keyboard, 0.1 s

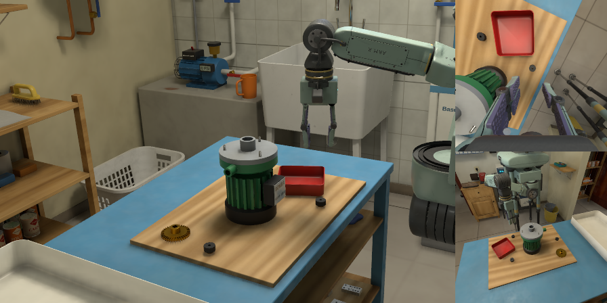R 192 481 1282, 0 100 0, 98 0 -20, 43. Base. Camera 676, -2 37 93, 100 6 0

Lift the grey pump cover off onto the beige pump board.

> a22 r14 s3 e3 z8
